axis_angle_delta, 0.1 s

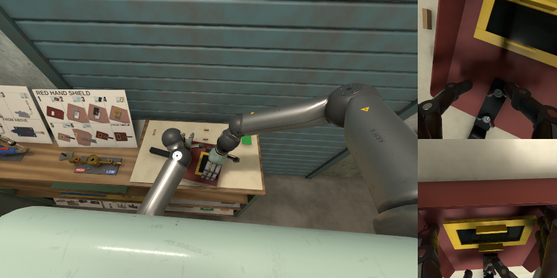R 452 23 34, -1 30 -95, -99 10 4, 126, tips 0 -76 145, 23 74 147, 0 74 147, -23 74 147. L 481 134 51, 23 -10 -97, -97 -9 -22, 42, tips 0 32 145, 23 -102 129, 0 -28 147, -23 -103 129. Base. Head 4 57. Camera 122 5 771, 54 4 -84, 8 -100 0

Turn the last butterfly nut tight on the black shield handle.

right position: -0.1 -0.2 -0.8; rotation: -0.18 -0.90 0.40 0.3; thumb: 0.0 0.1 0.0; index: 0.0 -0.5 0.2; middle: 0.0 0.0 0.0; ring: 0.0 0.0 0.0
left position: -0.2 0.6 0.0; rotation: 0.24 0.44 -0.86 0.1; gripper: 4.0; thumb: 0.0 -0.2 0.0; index: 0.0 0.0 0.0; middle: 0.0 0.0 0.0; ring: 0.0 0.0 0.0
base: 0.0 0.0 0.0
head: -0.1 0.0
